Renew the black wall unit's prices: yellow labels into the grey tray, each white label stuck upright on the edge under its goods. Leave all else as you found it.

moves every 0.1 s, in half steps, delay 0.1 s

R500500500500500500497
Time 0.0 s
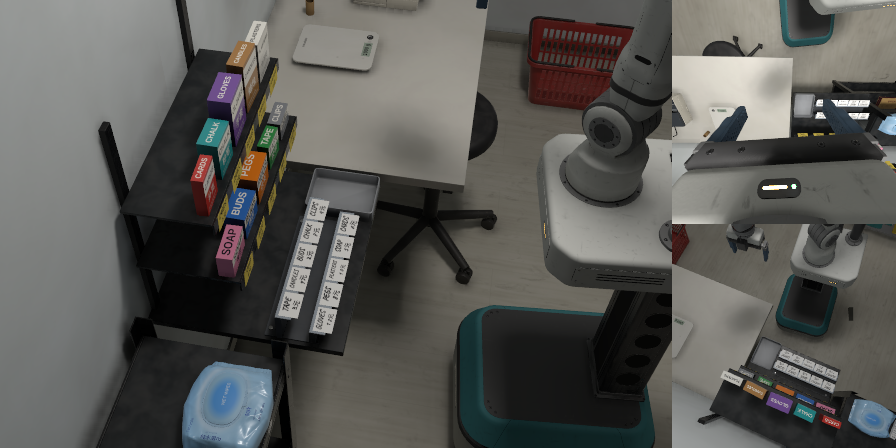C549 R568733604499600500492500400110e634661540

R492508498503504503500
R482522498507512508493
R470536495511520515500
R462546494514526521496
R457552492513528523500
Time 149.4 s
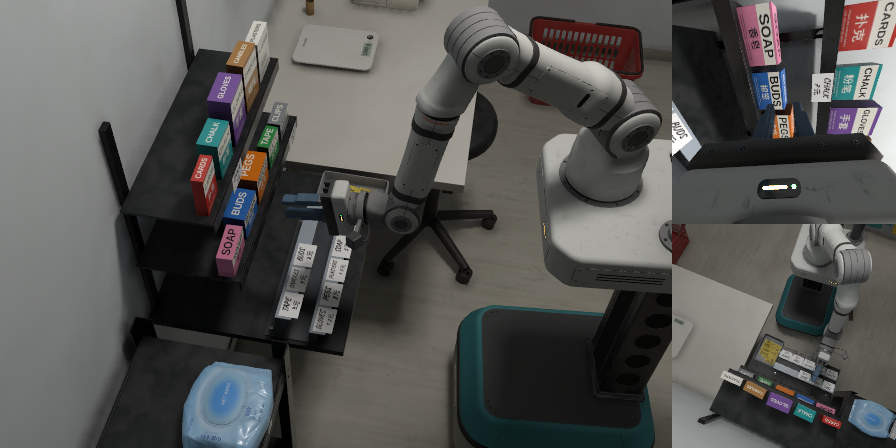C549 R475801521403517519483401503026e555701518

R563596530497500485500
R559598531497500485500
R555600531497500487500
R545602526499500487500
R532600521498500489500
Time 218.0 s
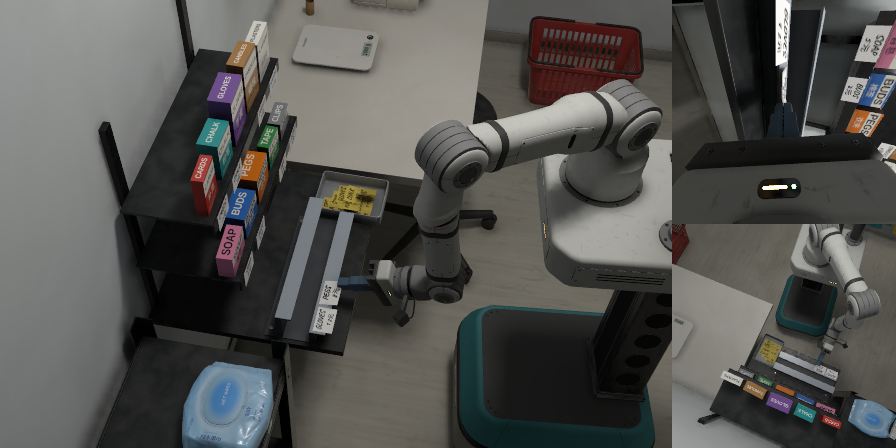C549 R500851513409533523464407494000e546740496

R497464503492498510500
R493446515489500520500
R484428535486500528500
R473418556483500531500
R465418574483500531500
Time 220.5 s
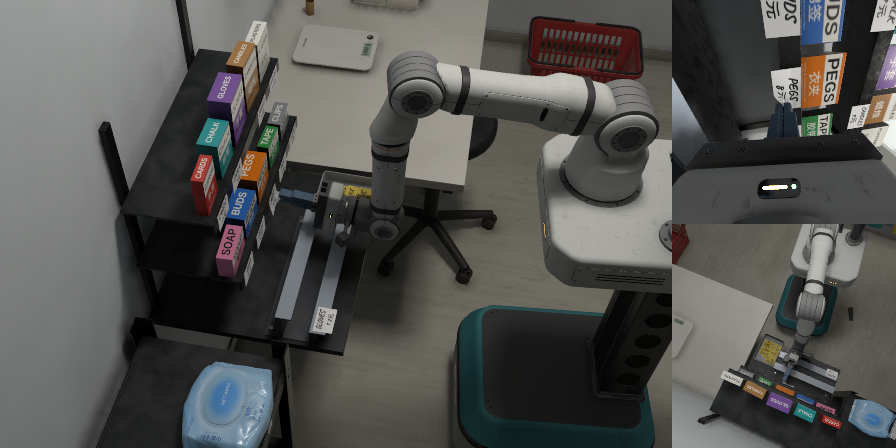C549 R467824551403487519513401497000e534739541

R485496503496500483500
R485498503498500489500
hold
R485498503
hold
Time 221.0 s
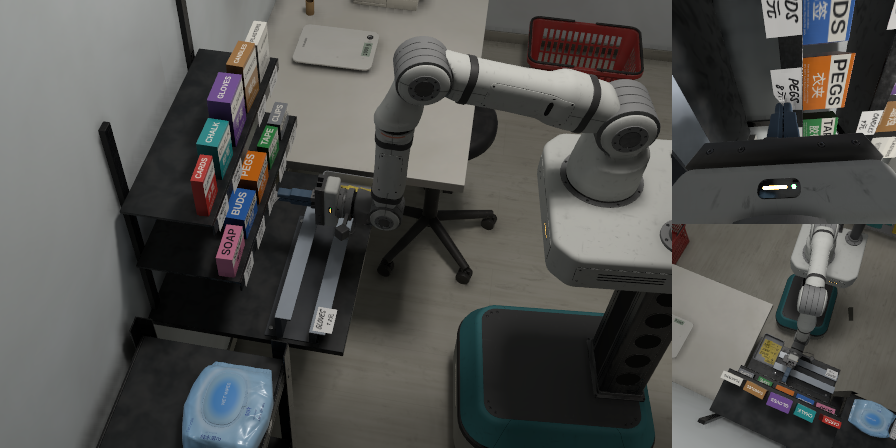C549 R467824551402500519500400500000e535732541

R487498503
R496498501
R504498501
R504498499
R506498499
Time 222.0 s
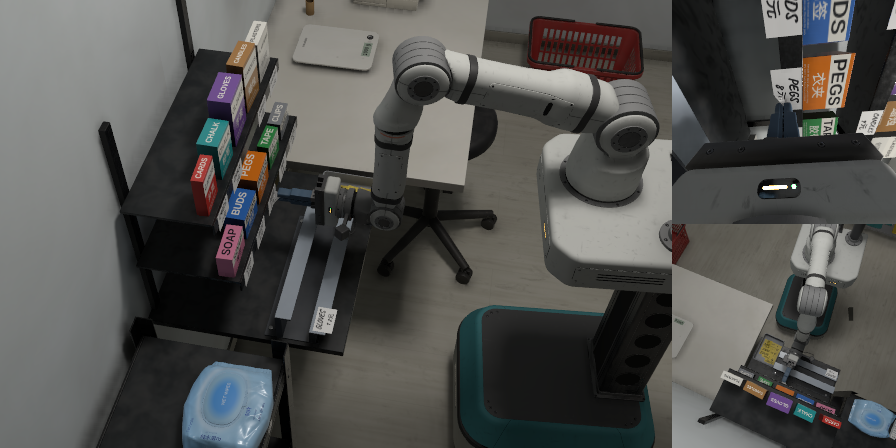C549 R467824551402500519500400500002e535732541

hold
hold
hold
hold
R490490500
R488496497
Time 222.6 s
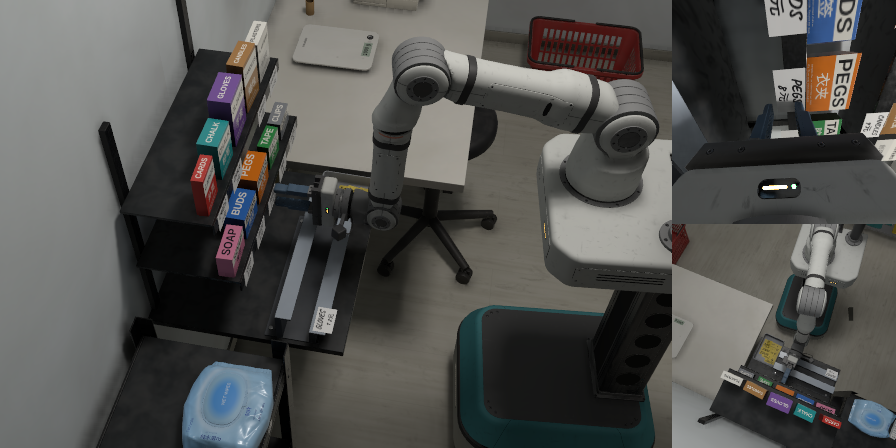C549 R465825552402500519500400500031e535733542

R488504489
R484504472
R480504453
R478500442
R483500447
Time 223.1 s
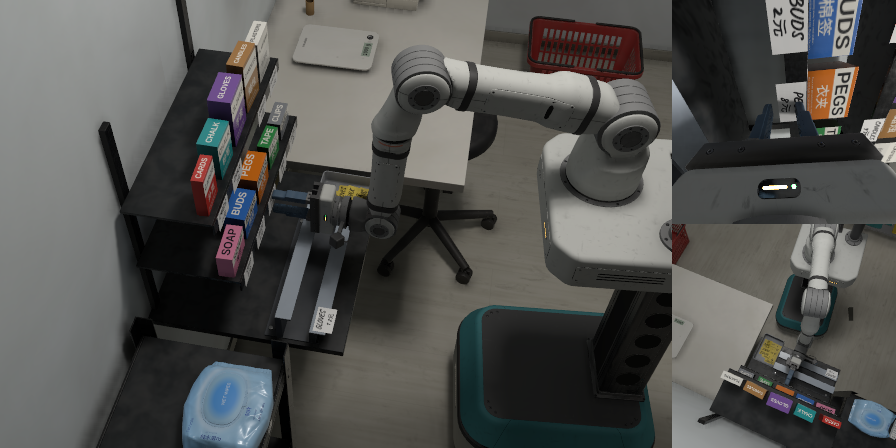C549 R464825547402499520501400500032e535734538

R499498457
R518500473
R522500493
hold
hold
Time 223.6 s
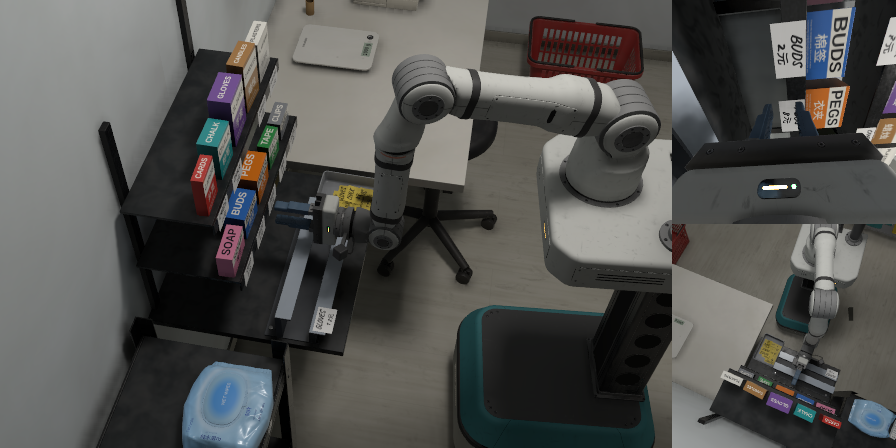C549 R466825540402499519501400500032e536734531

hold
R529502490497500493497
R559506474497500487495
R576512451496500481500
R579518438496500481495
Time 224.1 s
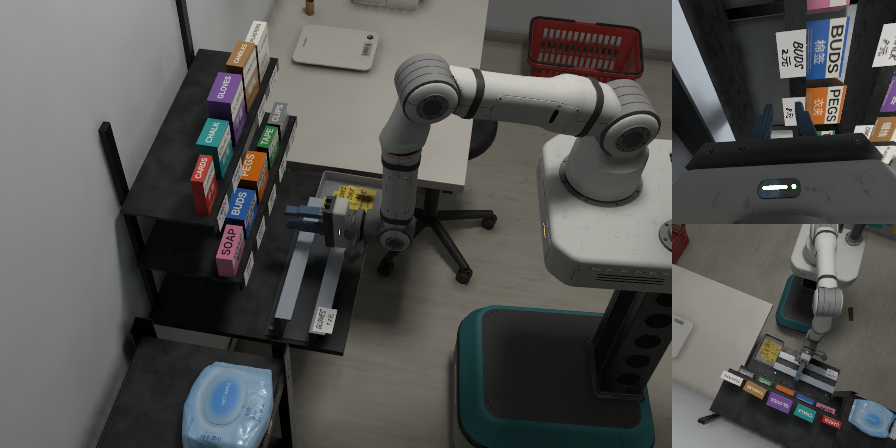C549 R474826536402506519494400501027e537731528

R576522425496500481500
R571528417498500483500
R564530414498500483500
R558532413497502485500
R557534410497502485500
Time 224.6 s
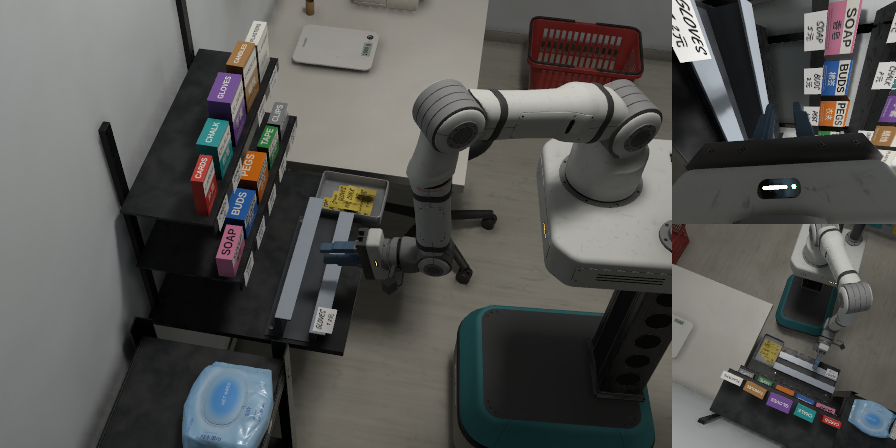C549 R493833516404522518478403504026e544727506

R554540412497500485500
R546550420499500487500
R535560436498500489500
R514556462
R498542489
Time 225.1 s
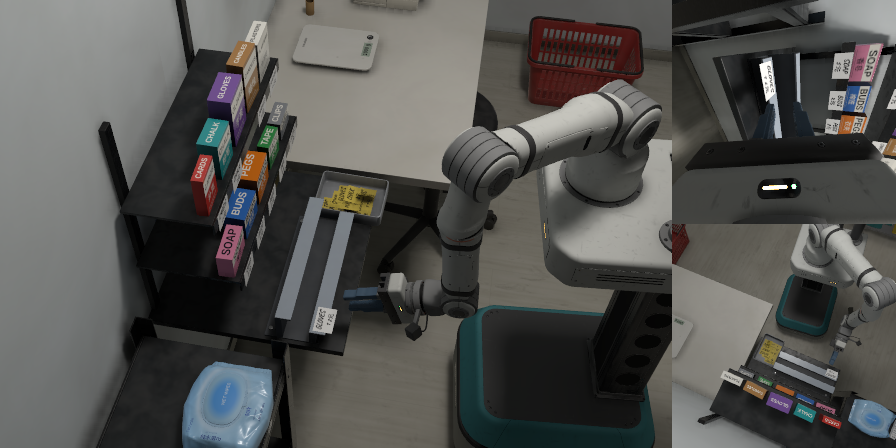C549 R504846496407533518468406506026e555733484

R493528503
R493518503
hold
R498502500
R500500500
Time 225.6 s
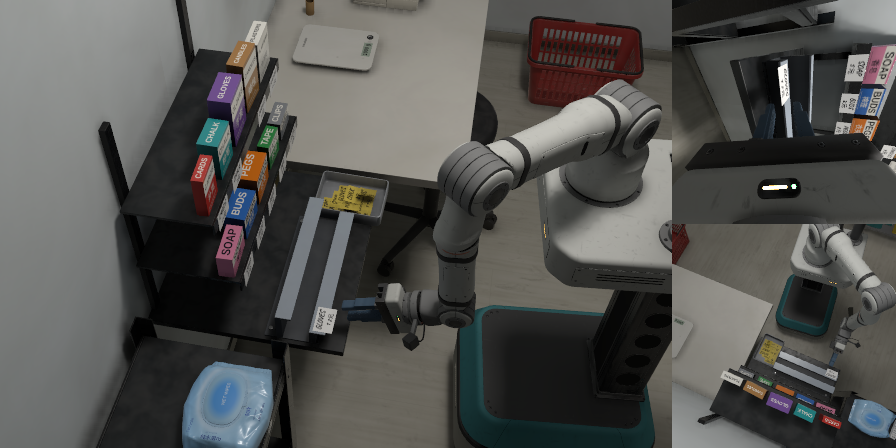C549 R503851495407533518468406506026e554739483

hold
hold
R485504503511500496500
R470508506520500494500
R468508507519500496500
R474506505515500497500
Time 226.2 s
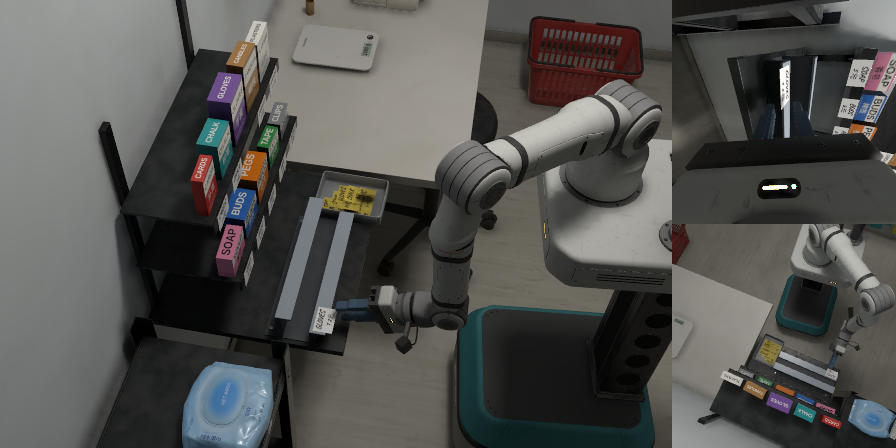C549 R499852496408534521465406498026e553740484

R487502501
R496500501
hold
R500498500500500500474
hold
hold
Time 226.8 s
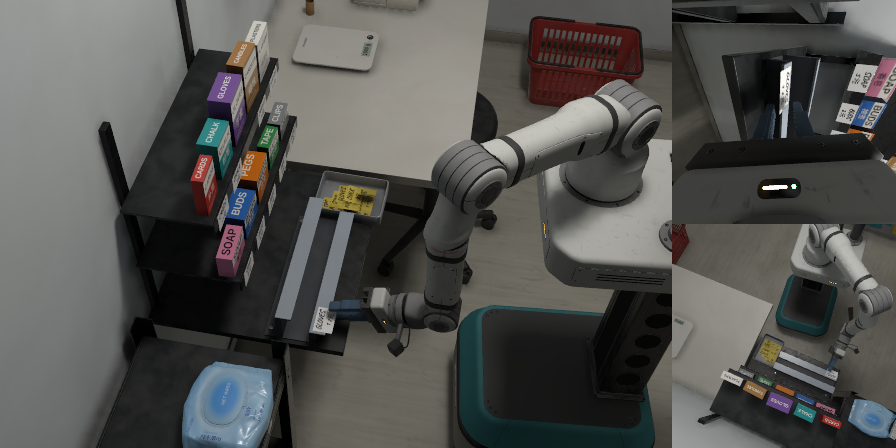C549 R497853497409533523464407493026e552741485

hold
hold
hold
hold
hold
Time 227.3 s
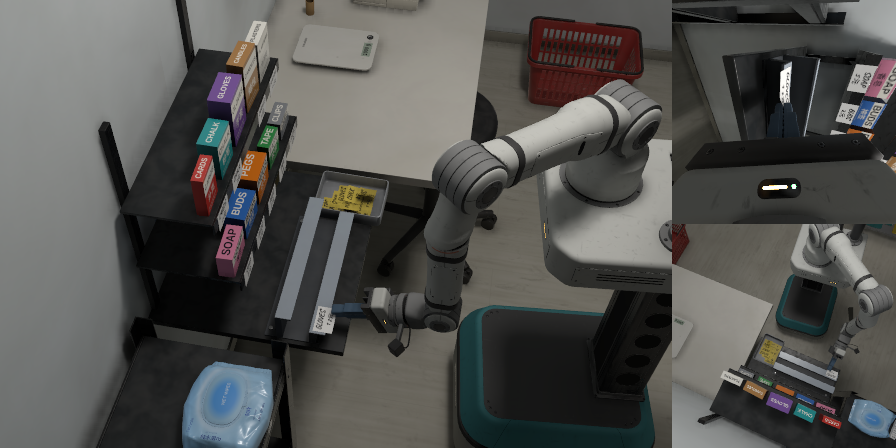C549 R497853496409534523464407493000e552741485

R500496500
R498490500
R498490500
hold
R500498500
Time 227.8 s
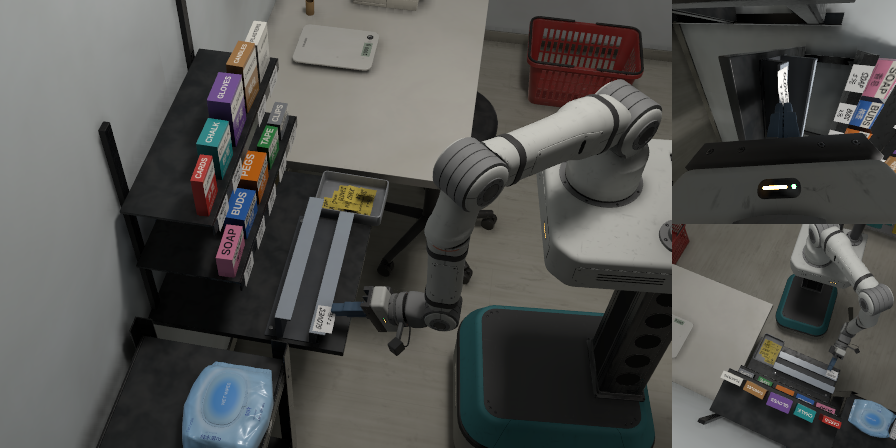C549 R497852496409534523464407493000e552739485

hold
hold
hold
R500494500498500502500
R500482500495500503500
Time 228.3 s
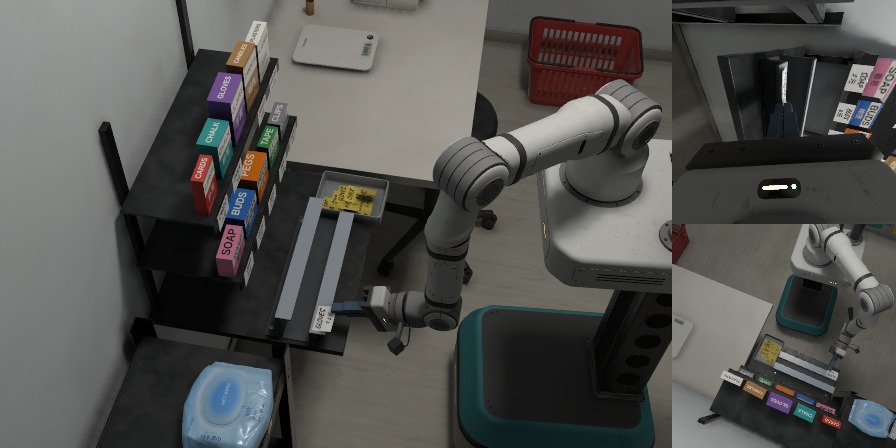C549 R497851496409533523464407493000e552739485

R497458505492500510500
R492436517490500518500
R486416534487500522500
R479402551487500524500
R474398560489500522500
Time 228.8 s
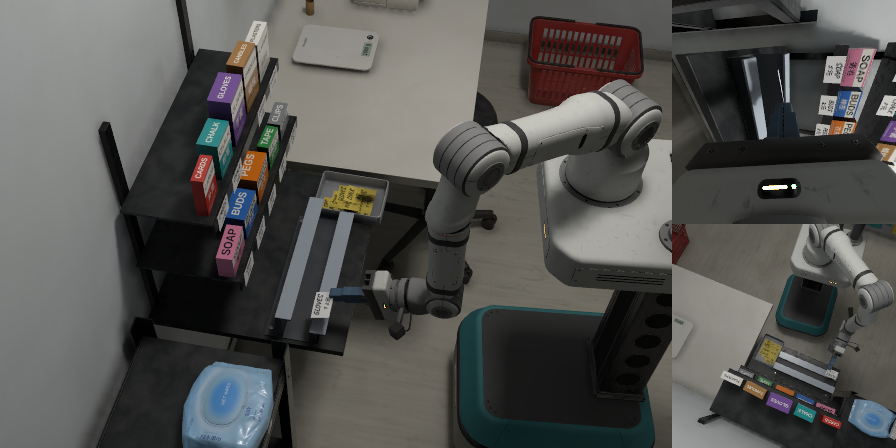C549 R495839500405525521475403501000e552732489

R473402566491500521500
R473406568492500517500
R472408572493500515500
R471408574493502515500
R471410574493502515500
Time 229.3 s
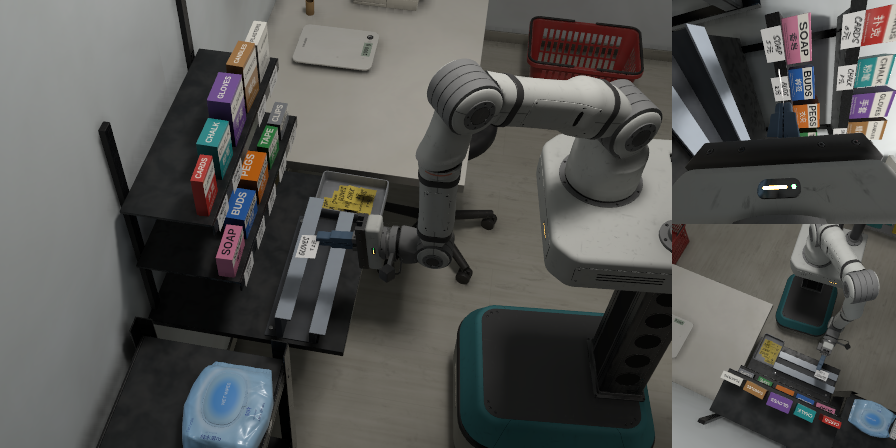C549 R488814517402511519491401509000e549715508

R469410573495500513500
R468410573495500513500
R465412574495500515500
R461416573494500517500
R455418572496500518500
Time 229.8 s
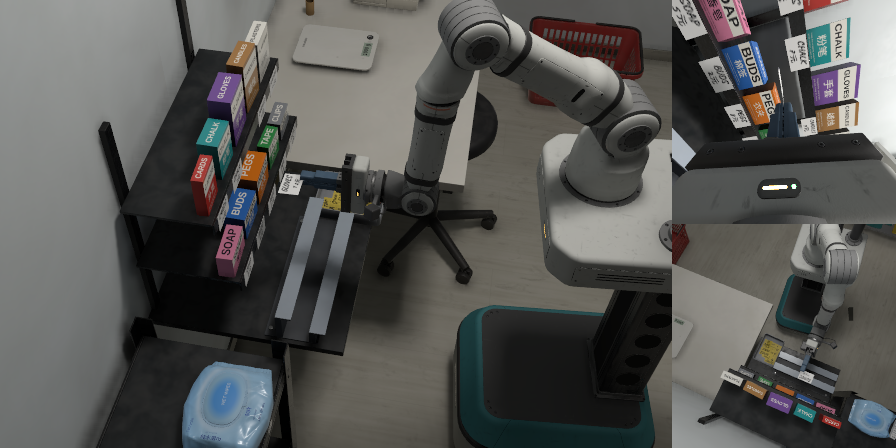C549 R480790536402499519504401515000e554699528

R452424567498500520500
R451444553500500520500
R453466535500500516500
R461488518500500510500
R474502508
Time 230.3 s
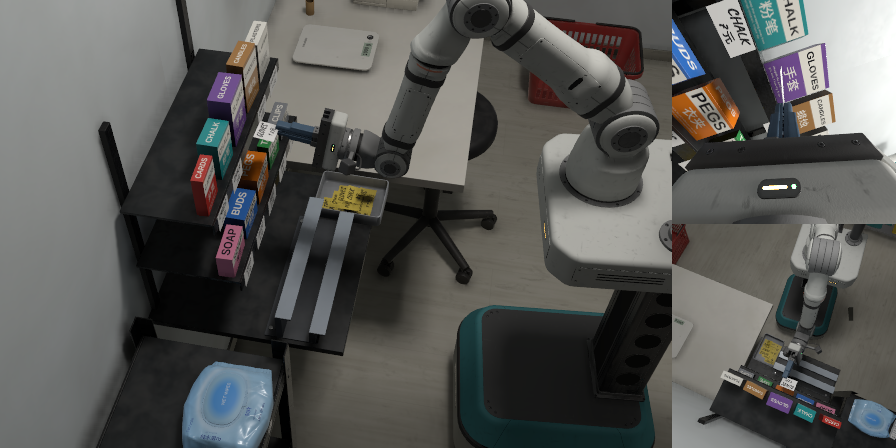C549 R468774551403484519520403517000e555696541

R487514503502500500500
R494522501506500499500
R498528500515502497500
R498530502522504495500
R494530501524506495500
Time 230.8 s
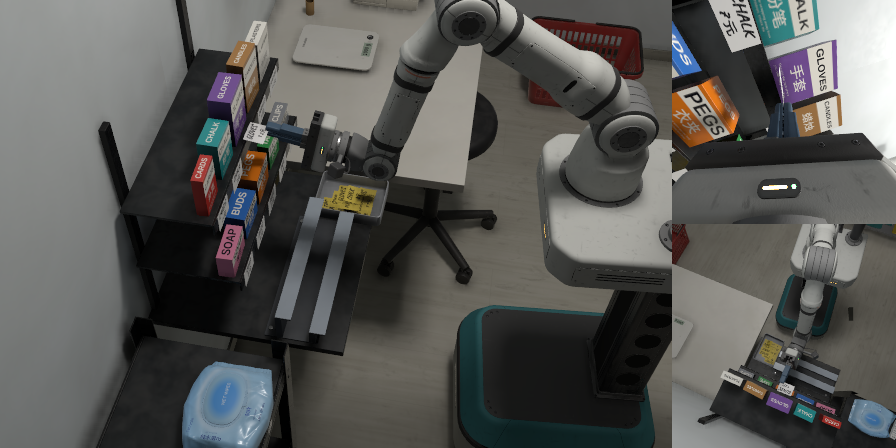C549 R464777552403482518521403512000e551701542

R489528502522504495500
R485520503514502493500
R483510504504500491500
R483502502499500487500
R485500503498500483500
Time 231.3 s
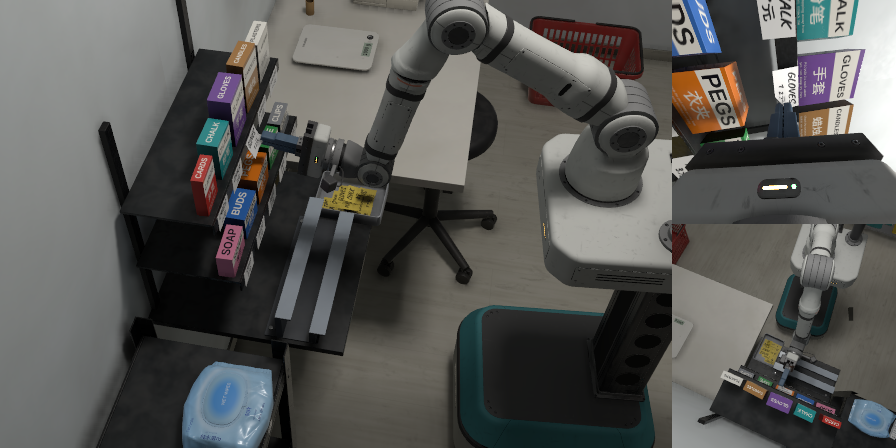C549 R460783553403485519515401497000e548705543

R489498502496500481500
R491498502496500483500
R491498502498500489500
hold
hold
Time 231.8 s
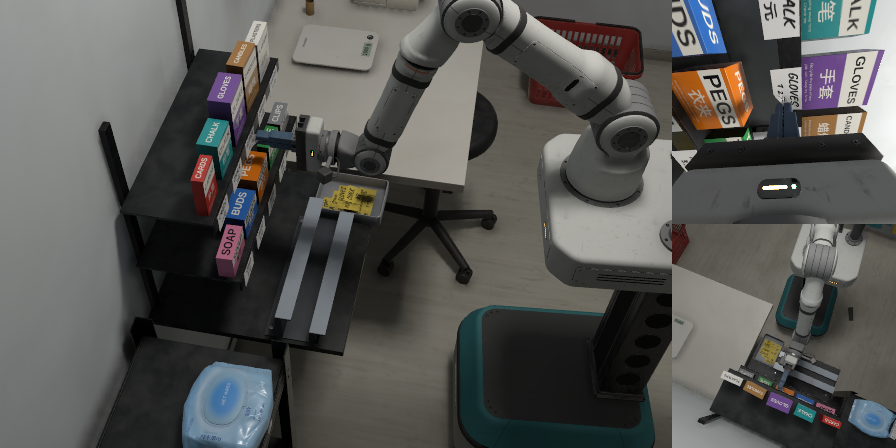C549 R459783553402499519501400500000e553699543

R498498502
R504498501
R506498501
hold
hold
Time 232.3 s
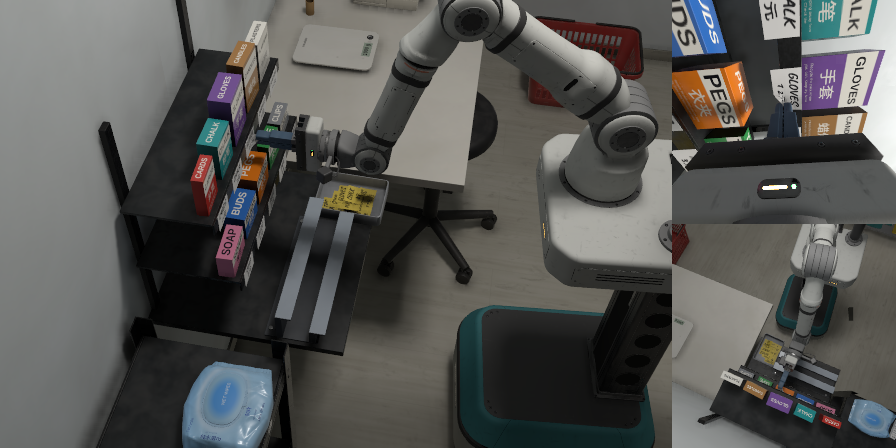C549 R459783553402500519500400500000e553699543

R495498503500500500516
R487498503500500500532
R485498505
hold
R491498502500500502500
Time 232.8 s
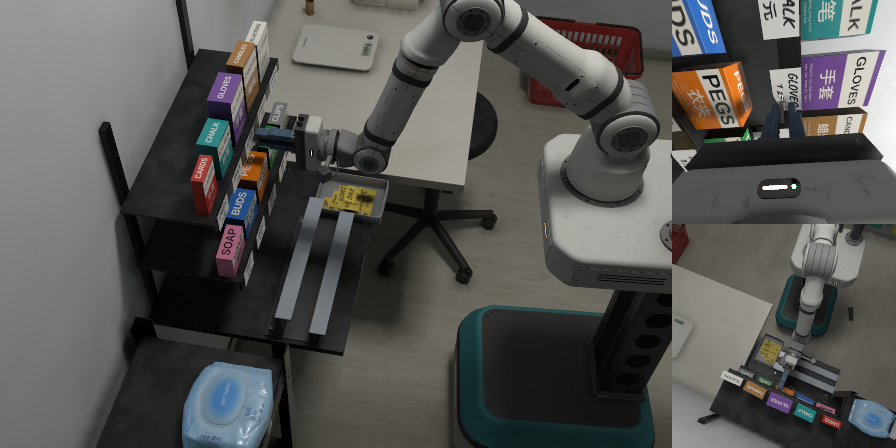C549 R458783553402500519500400500016e553699543

R498494502
hold
hold
R497506497
R494512489
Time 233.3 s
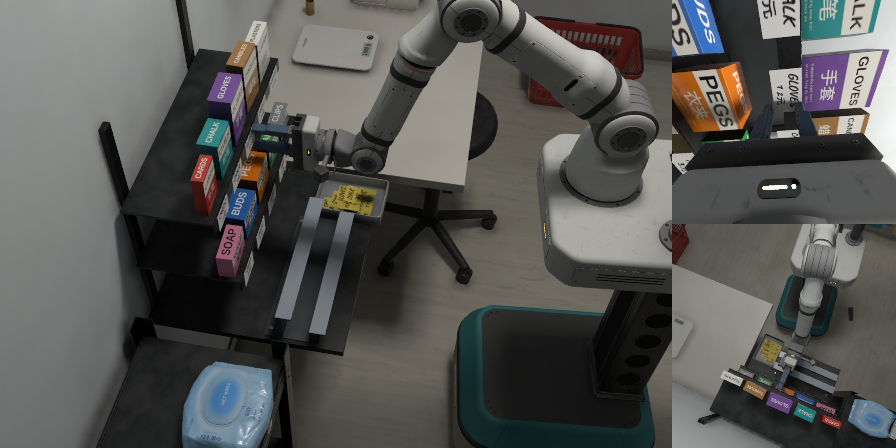C549 R457783553402500519500400500032e552699543

R492512472
R487506456
R487502446
R489500446
R508502465
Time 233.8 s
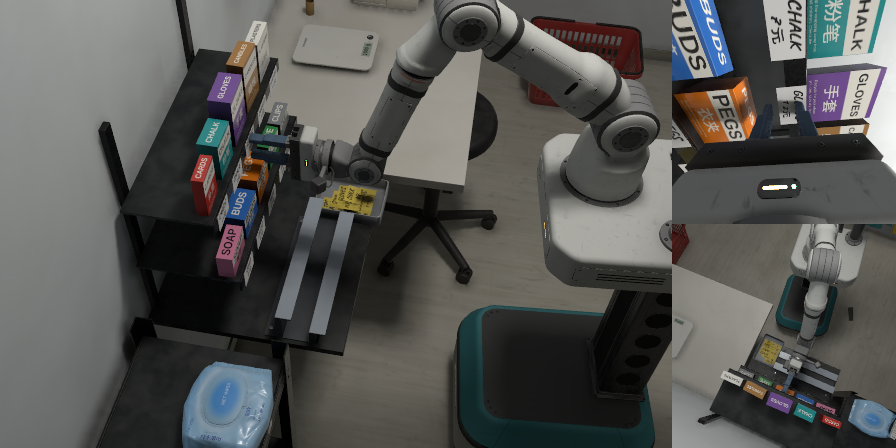C549 R456785546402499519501400500032e551701538

R526498483
R526498495
hold
hold
hold
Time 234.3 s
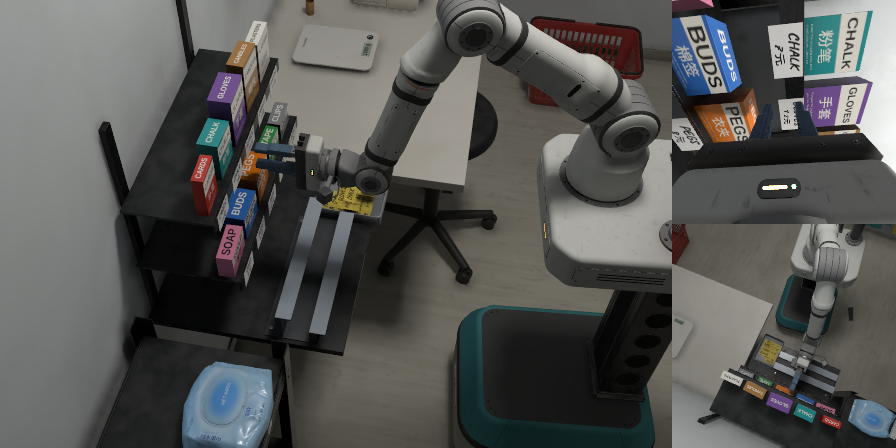C549 R459785541402499519501400500032e552700535

R526502493500500498523
R552504487499500496540
R574508481498500491540
R582512479497500487540
R588516474497500485540
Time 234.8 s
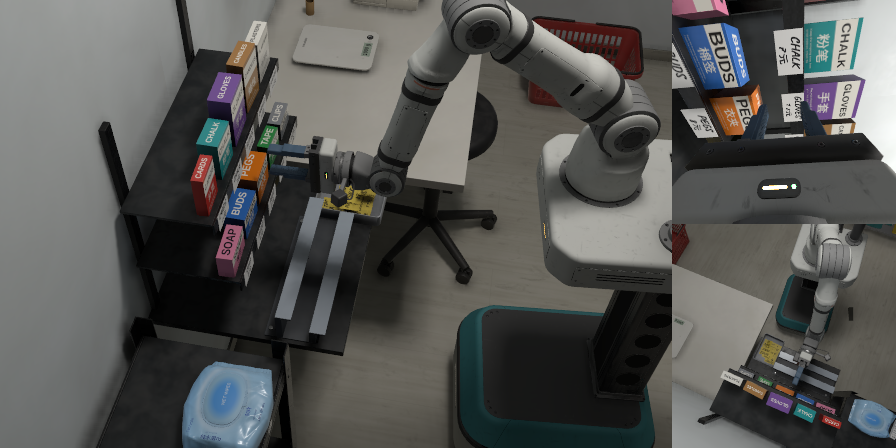C549 R468786539402503519497400501051e555697533

R590518475496502483540
R588518472496500481536
R583518475496500481531
R565516482497500485500
R544512485498500489514
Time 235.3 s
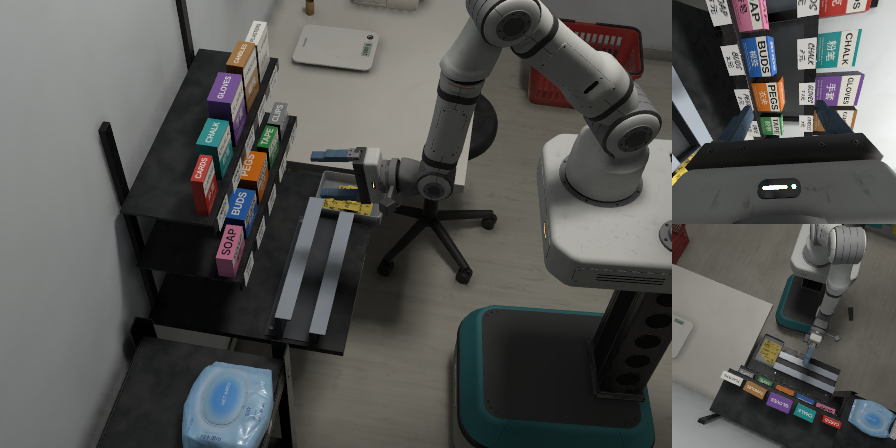C549 R491791533404519519482402504096e564689526

R525508491500500492500
R515504495
R509502498498500498500
hold
hold
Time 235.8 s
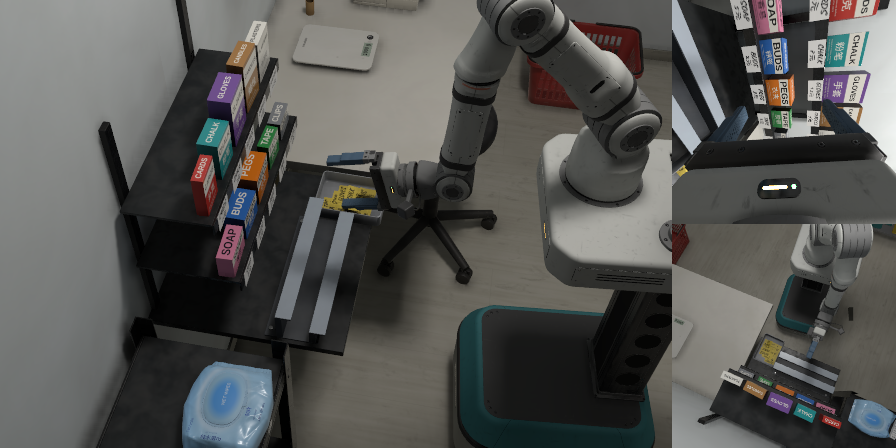C549 R498793530405525518475403505110e567686524

hold
hold
hold
hold
hold
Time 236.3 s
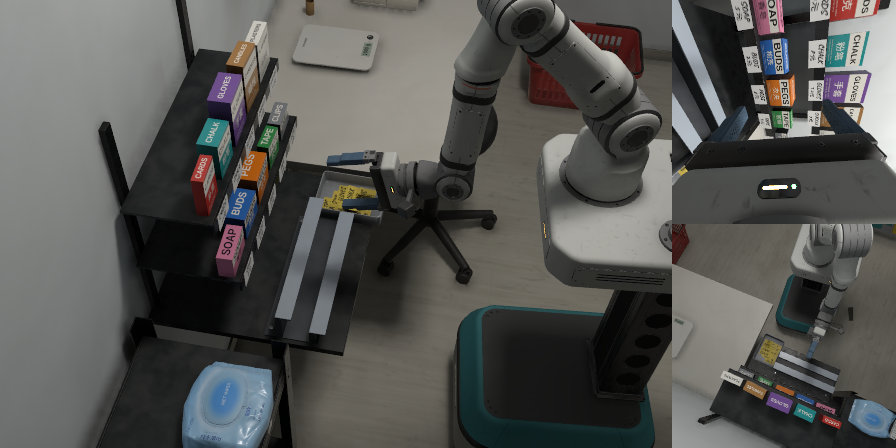C549 R498793530405525518475403505110e567686524

hold
hold
